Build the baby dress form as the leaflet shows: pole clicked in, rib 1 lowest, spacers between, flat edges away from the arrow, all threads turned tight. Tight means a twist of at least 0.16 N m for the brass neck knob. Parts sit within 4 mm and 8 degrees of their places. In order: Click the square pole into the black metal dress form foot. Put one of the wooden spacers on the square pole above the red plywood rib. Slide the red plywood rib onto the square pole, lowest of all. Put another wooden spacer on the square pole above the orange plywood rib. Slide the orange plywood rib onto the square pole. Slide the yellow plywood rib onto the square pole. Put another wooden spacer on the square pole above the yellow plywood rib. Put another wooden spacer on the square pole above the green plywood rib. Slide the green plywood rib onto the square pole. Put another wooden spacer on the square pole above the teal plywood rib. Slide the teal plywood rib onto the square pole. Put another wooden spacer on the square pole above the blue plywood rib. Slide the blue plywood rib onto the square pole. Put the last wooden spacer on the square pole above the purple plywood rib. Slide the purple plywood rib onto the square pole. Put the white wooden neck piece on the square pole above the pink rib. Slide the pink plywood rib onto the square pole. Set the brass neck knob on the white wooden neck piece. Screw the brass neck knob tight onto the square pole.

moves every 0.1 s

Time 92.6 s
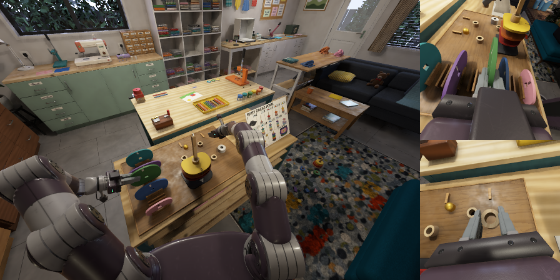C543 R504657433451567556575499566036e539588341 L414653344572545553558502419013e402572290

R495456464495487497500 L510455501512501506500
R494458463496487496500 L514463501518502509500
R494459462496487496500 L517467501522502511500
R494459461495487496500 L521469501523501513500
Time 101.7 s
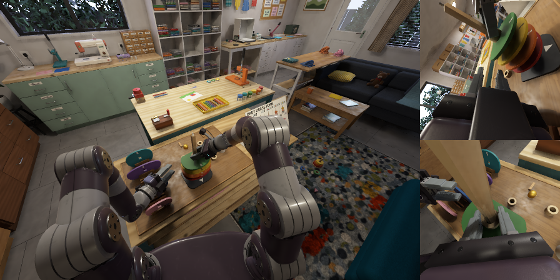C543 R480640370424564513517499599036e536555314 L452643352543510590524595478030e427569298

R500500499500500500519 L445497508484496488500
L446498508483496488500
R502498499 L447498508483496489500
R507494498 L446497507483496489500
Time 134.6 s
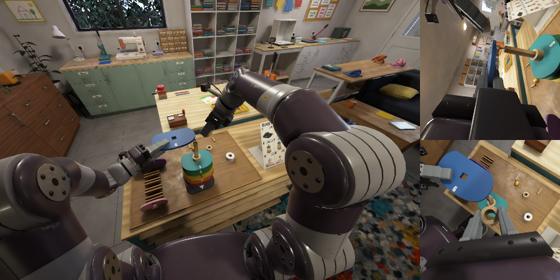C543 R498587356454587519538500592037e544536279 L462595347564500577500600500013e446541267

L547501516
L537500512
L525500507
L513500503
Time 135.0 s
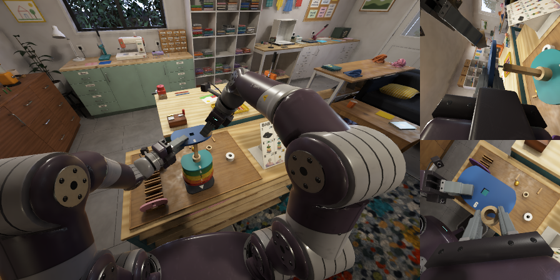C543 R498587356454587519538500592037e544536279 L480596354564500577500600500013e450541269

hold
hold
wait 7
L499499499
hold
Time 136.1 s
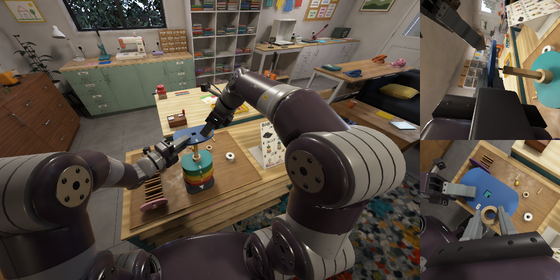C543 R498587356454587519538500592037e544536279 L481596354564500577500600500013e451541270

hold
hold
L501504499
R500500499 L501509499e499502510
R496501501501499503500 L501513499e498504514
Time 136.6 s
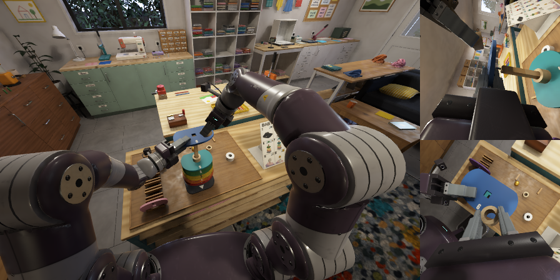C543 R498587356454587519538500592037e544536279 L481598354564500577500600500013e450542272

R490503503503499507500 L501515500500499500500e498506515
R483506506505500512500 L501516500e498506516
R479508508507500515500 L501516499
R478509508507500516500 L500517498
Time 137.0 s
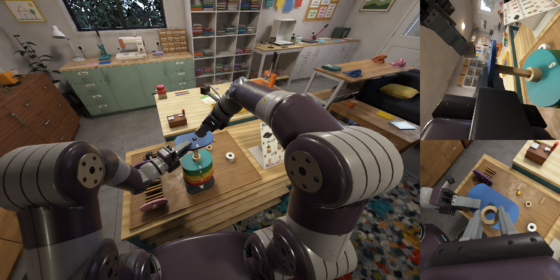C543 R493589358444580522537500593036e544537279 L481604354564500577500600500013e450544278

R479511507507500516500 L500518499
R485515505505501512500 L500516499
R492518503503501507500 L500512499
R497516500 L500506499
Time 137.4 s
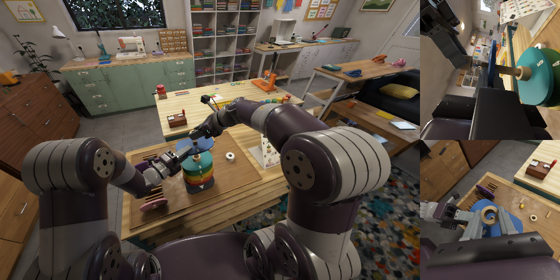C543 R485596361429565528537500593036e544538281 L481612354564500577500600500013e448548285

R500512499501500501500
R500506499
hold
hold
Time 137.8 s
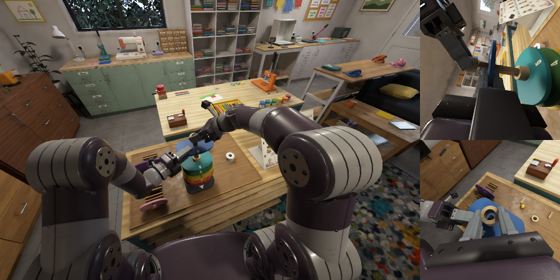C543 R485600361429564529537500593036e543539282 L481612354564500577500600500013e448549285

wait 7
R499500499
hold
hold
hold
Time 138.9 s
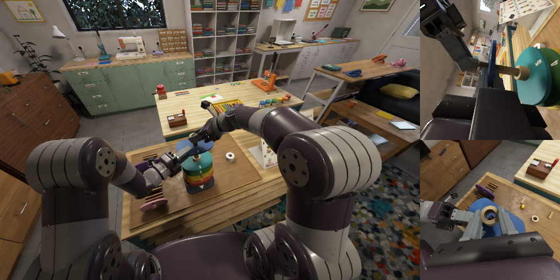C543 R485600361429564529537500593036e543539282 L481612354564500577500600500013e448549285

R501500498 L500506499
R501502498 L500515499
R501506499 L499527499
R501510499 L499534499
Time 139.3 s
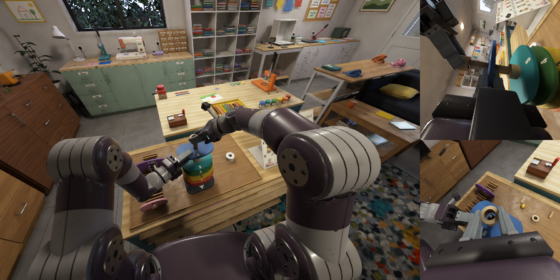C543 R485602361429564529537500593036e543539282 L481620354564500577500600500013e447553291

R501512499 L500532498
R500512499 L500524498
R500510498 L500514498
R500507498 L500507498
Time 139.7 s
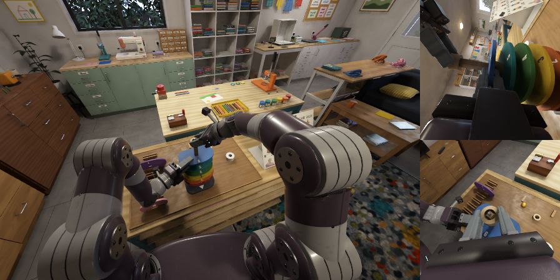C543 R485607360429564529537500593036e543540284 L481630354564500577500600500013e446562299

L499502499
hold
hold
hold
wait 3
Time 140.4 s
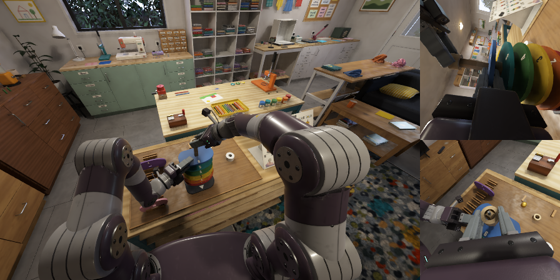C543 R485607361429564529537500593036e543540284 L481630354564500577500600500013e445563300

R500506498 L500499498500500500510
R500515498 L499499497500500500507
R500526499 L494499492
R501534499 L488499486
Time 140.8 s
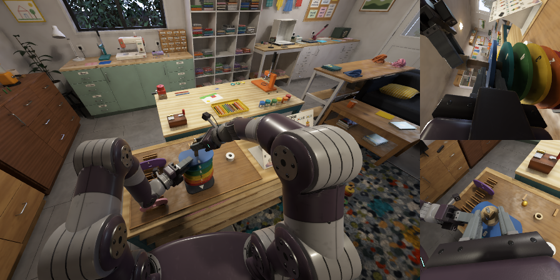C543 R485613361429564529537500593036e542542286 L480630353564500577500600500020e445562299

R501532498 L479499480498500499500
R501524498 L472498478495501497510
R500513498 L465497487489502493500
R500507499 L461498500483503490500
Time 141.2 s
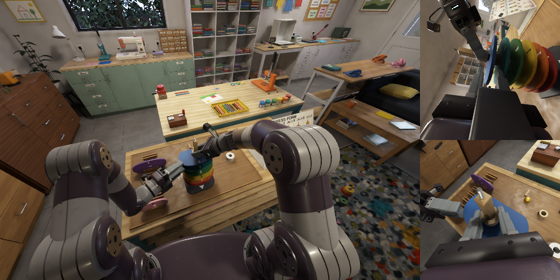C543 R485624361429564529538500593036e541545291 L470630345565503576505600492030e435560294

L457502509479503490500
R500501499500500500519 L456507514477503490500
L456511518476503491500
R501498498 L456514520475502492500
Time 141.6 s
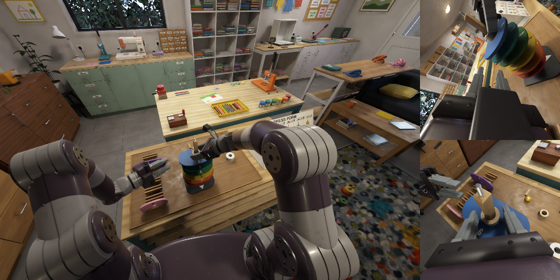C543 R485625361429564529537500593055e541546292 L451632351570516570519590461030e424559291

R507493496 L458516521475502494500
R514487494 L458517522475501494500
R522482494 L458516521475501495500
R529480498499499499511e509488493 L459516520475500495500e489511507
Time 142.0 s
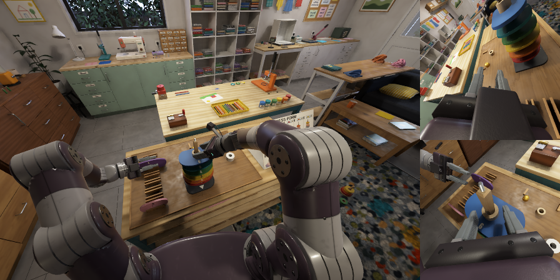C543 R491621359429564529538500593055e544543287 L433639359574531559525568432030e415564295

R533485513e505492499 L459516519475499496500e480523515
R533493529499499500500 L460517519475499496500
R527501541498499501500 L460519519475498496500
R522504547499500502500 L460518519475497497500
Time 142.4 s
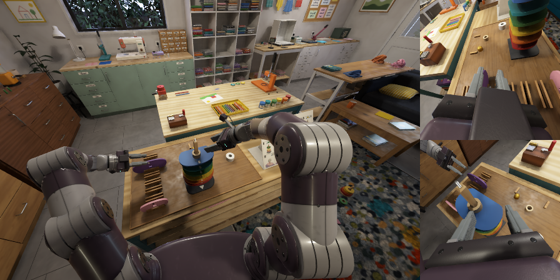C543 R503618369428564527536501593066e547545295 L416647366577545545530538412030e407577302

R515509549500501502500 L461517518475496498500
R510513549501502502500 L464515515476494499500
R505520547 L472512510480494501500
R503526543501502501500 L482509506486495501500
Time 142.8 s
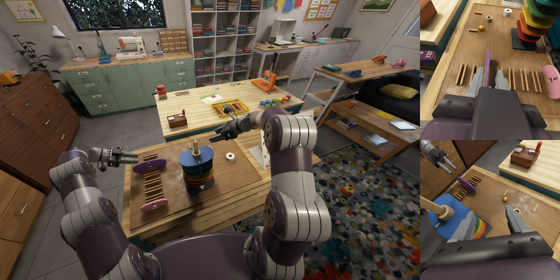C543 R507623389427563527537503593066e549554313 L401654371576556533536505407030e401595307

R501533538500501500500 L492504503493497501500
R500538533
R499542529
R499544527501500499500
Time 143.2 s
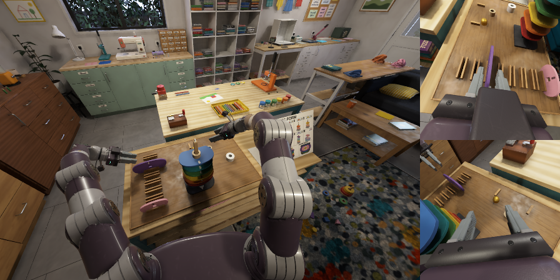C543 R506639404427563526537504593066e548568328 L398655372575559531539500408030e400599307

R498546527 L501499499
R496546526
R496547524502501500500
R496544522503502499500
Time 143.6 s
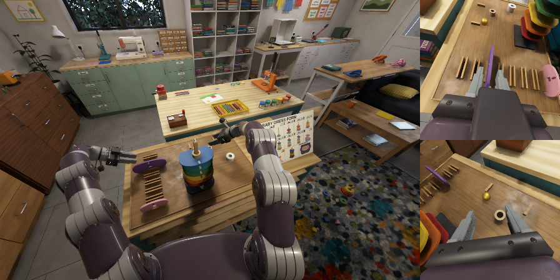C544 R504658415428564526536503593066e547587339 L398655372575559531539500408030e400599307

R497537517
R499527511
R500514505
R501505501501501499500
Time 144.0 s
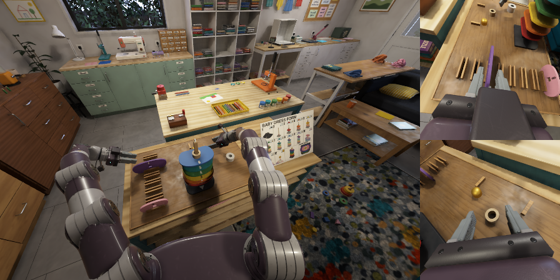C544 R503670420429564528537501593066e546600343 L398655372575559531539500408030e400599307

hold
hold
hold
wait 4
L502498499
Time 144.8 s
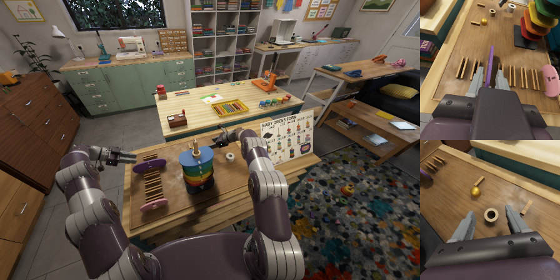C544 R503670420429565529538500593066e546599343 L398655372575559531539500408030e400599307

hold
hold
hold
R496506501 L504506500
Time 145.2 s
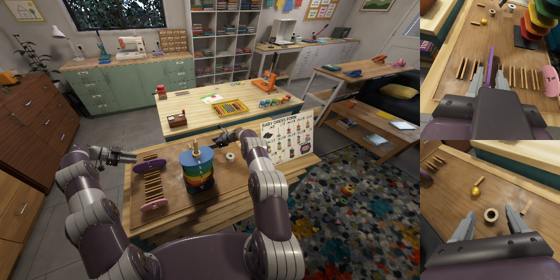C543 R503670420429565529538500593066e546599343 L398655372575559531539500408030e400598307

R492514503501500501500 L507513500
R490523503 L511523501
R491524503 L514528502500499500500
R494521501 L514528502
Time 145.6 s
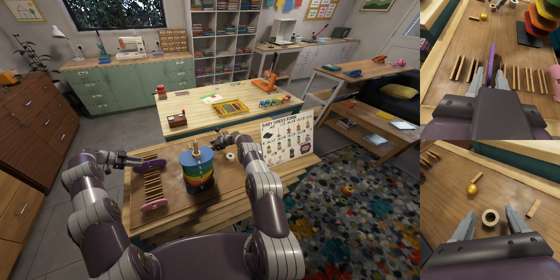C544 R499680422429564529537500593066e544608344 L403666373575559532539500408030e401601309

R497514500e497514503 L511523502
R499506500e499507502 L508516501
R500501499500500500460e500504502 L505509501
R501499498500500500460e500502501 L502504500
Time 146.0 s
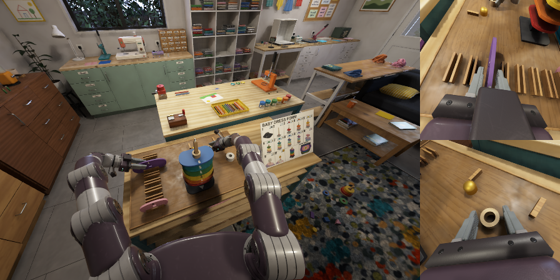C544 R498682422429564529537500593041e543611345 L406672374575559532539500408030e402605310

R501499499500501500460e500502501
R501499499500501500490e500502501
R500499499500500500490e500503501 L501498499500500500470
R501499499500500500490
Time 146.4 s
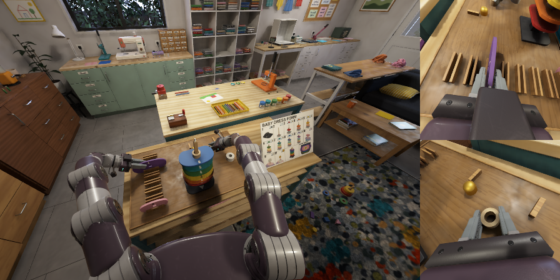C544 R498682422429564529538500593039e543610345 L406672374575559532539500408013e402605310

hold
hold
R500496498
R500486499
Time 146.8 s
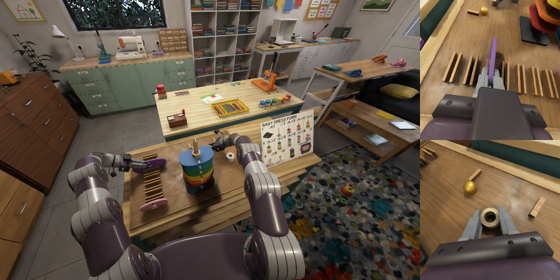C544 R498681422429564529538500592039e543610345 L406672374575559532539500408013e402605310

R501474498 L501497499
R501459496499499500500 L501487499
R501449490498499499500 L501474499
R501446482497498497500 L501458499
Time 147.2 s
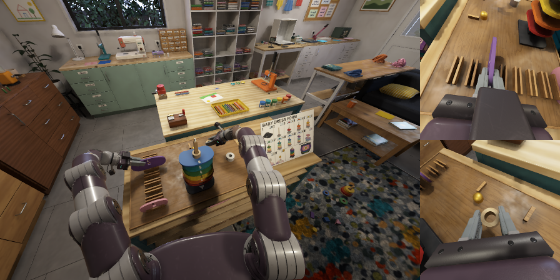C544 R498664420430565528538501592039e543597343 L406665374574559532539499408013e403601310

R501447473495497495500 L502448498502500501500
R500451467494497495500 L506448495507501502500
R500453465494498495500 L511454493513502502500
R500454464495498495500 L517460489519503504500
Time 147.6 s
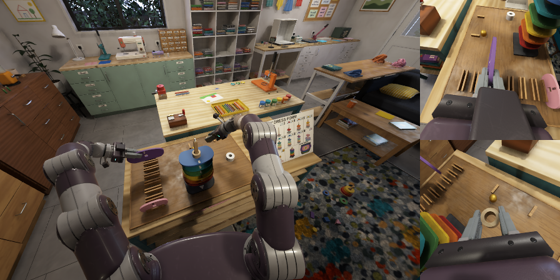C544 R499644407434572522536504593039e542574334 L409645373573557539538513409013e406583306

R501454464495498495500 L522465485523503506500
R501454463495498495500 L525467481525502507500
R501455462496498495500 L527467480525501508500
R500455462497499495500 L529466479525501508500
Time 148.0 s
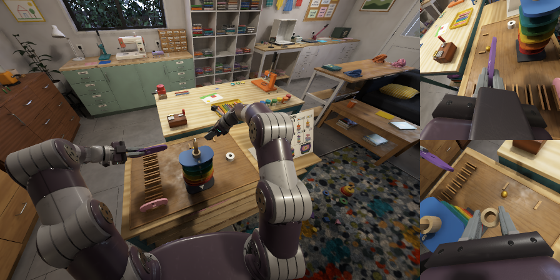C543 R499626392439577518535506594039e542557320 L419631366567548557533549419013e415563295

R500456461497499495500 L530466479525501509500
R501456461498500495500 L531466478526501509500
R501456461498500495500 L531467478526500509500
R500457460499500495500 L531467478525499509500
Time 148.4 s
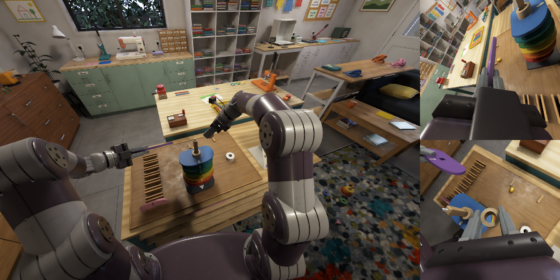C543 R499608377444581517536505593039e542545303 L431618358560534572525578443013e426550283

R499457459499500495500e500487476 L531467478525499510500e525479473
R498458458500500495500e502483457 L531468477525499510500
R498460459501501494500 L531468478525499510500
R498468465501501495500 L532468477525499510500
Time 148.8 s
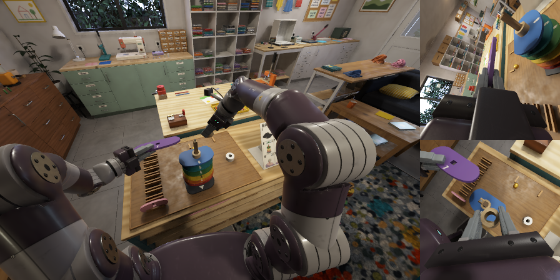C543 R499592360451585519538501593039e543538285 L444605350554516583512596474013e437542272

R499477475501501496500 L532471477524498510500e527494473
R500487486 L527476481520498508500e522497476
L520482486514500506500e515498484
L510490492508501503500e507498492
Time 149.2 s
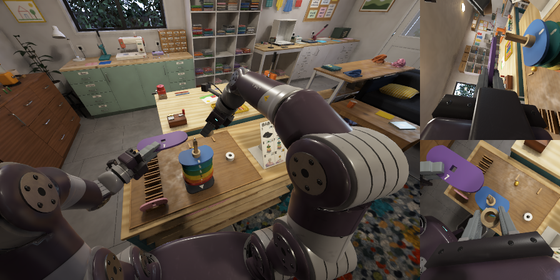C543 R499587355453586520538500592039e544536278 L454595343551501586500600499013e447539262

Re500497501 L503496497503500501500
Le500500501
hold
hold
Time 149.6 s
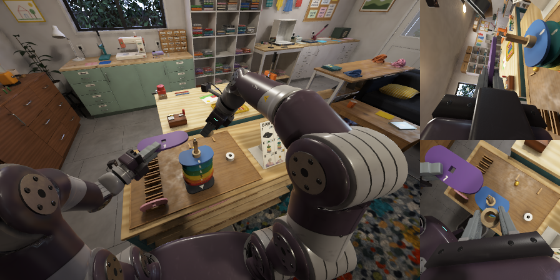C543 R499587355453586519538500592039e544536278 L454595343551500586500600500013e447539261

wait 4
L501500500
hold
hold
hold
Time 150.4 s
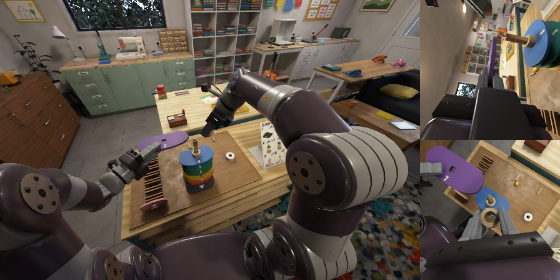C543 R499587355453586519538500592039e544536278 L455596343551500586500600500013e447539261

L509499503
L519499507
L532500511500501500500
L542500514
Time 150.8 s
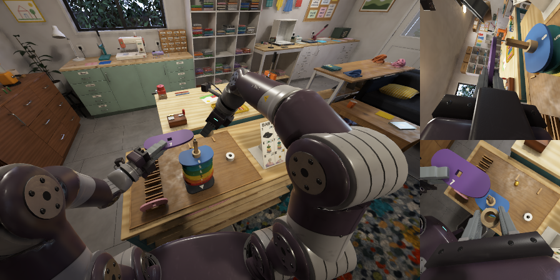C543 R499587355453586520538500592039e545536278 L459596345551500586500600500013e449539262

L548500516
L546500515
L537501512500501501500
L527501508
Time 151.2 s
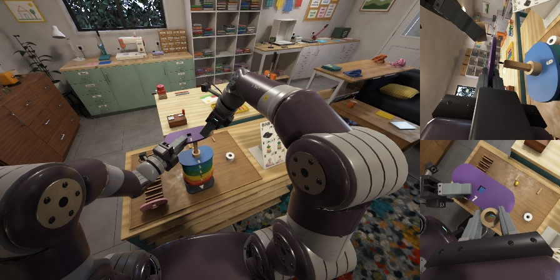C543 R499587355453586520538500592039e544536278 L479596353552500586500600500013e453540265

L514500503
L505499500
R499499499
hold
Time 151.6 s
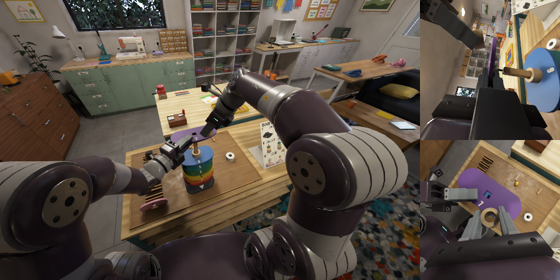C543 R499587355453586519538500592039e544536278 L483596355552500585500600500013e454540266

hold
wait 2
L500503499501499500500
R500500499 L500508499
R495502501501499503500 L500513499500499500500
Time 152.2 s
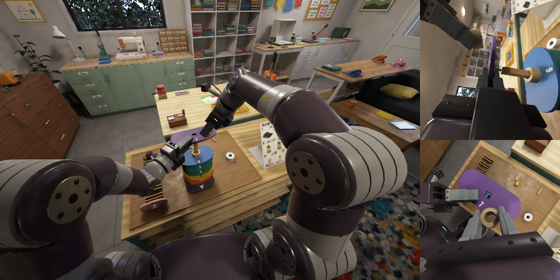C543 R498587356453586520538500592039e544536279 L483598355551500586499600500013e454540268

R489504504503499507500 L500516500
R482506507505500512500 L500516500500499500500
R478507508506500515500 L500515499
R476509509507500516500e499500504 L500517499
